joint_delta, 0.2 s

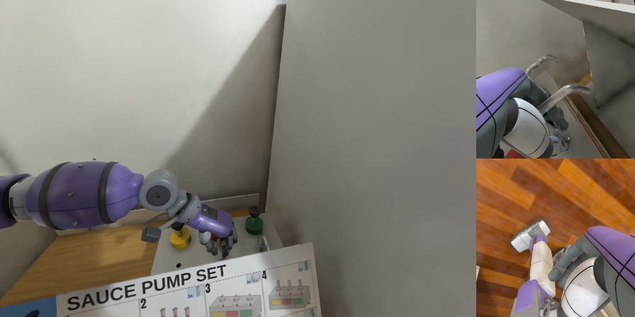R joints -15 23 -25 52 -30 23 -130, -29 -214 472, 75 43 -51, -60 12 -79, 30, tips 15 25 124, 21 69 125, 4 69 126, -12 70 122. L joints 117 62 -101 121 97 -44 -20, 425 115 938, 1 -3 -100, -29 96 -3, 8, tips 15 -34 124, 24 -55 125, 8 -59 126, -10 -43 56. Torso joints 419. Base. Camera 181 18 1331, 88 17 -45, 20 -98 0

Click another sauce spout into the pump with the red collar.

R500500500500500500500501t500500500i500500500r500500500 L516504516505519478504492t502474489i497511496m498516492r500500500
